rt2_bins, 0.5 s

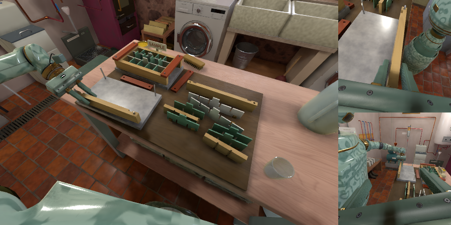R 327 -225 341, 4 99 -13, 97 -1 25, 110. L 430 392 70, -15 -77 -62, -98 19 -1, 27. Base. Camera 155 17 461, 58 13 -81, 22 -97 0

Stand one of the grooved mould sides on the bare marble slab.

0 128 128 128 128 128 128 0 128 128 138 128 129 128 192 128 128 128
